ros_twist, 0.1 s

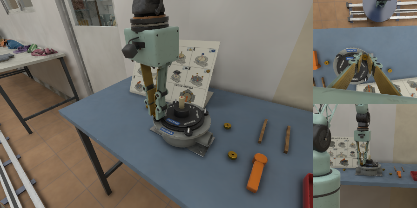R 581 -227 124, 0 -1 -100, 17 99 -1, 22. Base. Camera 276 -490 406, 64 55 -54, 62 -78 -6

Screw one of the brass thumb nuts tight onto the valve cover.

twist: {linear: {x: 0.000, y: 0.000, z: 0.000}, angular: {x: 0.00, y: 0.00, z: 0.00}}
gripper: {position: 0.035}
cmd_vel: {linear: {x: 0.000, y: 0.000}, angular: {z: 0.00}}
